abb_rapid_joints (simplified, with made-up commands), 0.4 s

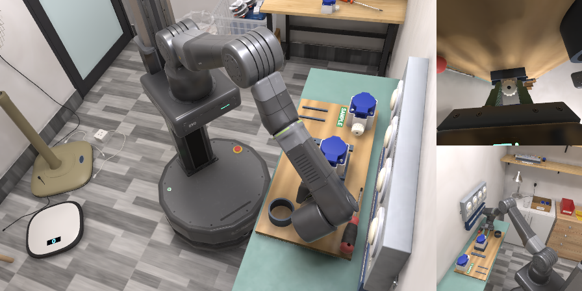R joints -1 73 48 43 98 47, 605 113 867, -51 66 -55, -81 -59 4, 33. Torso joints 502. Base. Camera 1000 -320 1750, -60 23 -77, 52 84 -15
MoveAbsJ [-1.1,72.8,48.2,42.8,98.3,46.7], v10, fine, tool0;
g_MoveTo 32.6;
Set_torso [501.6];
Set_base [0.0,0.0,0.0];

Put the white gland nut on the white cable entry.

MoveAbsJ [-1.2,72.8,48.2,42.8,98.3,46.7], v10, fine, tool0;
g_MoveTo 46.6;
Set_base [-0.1,0.1,0.0];
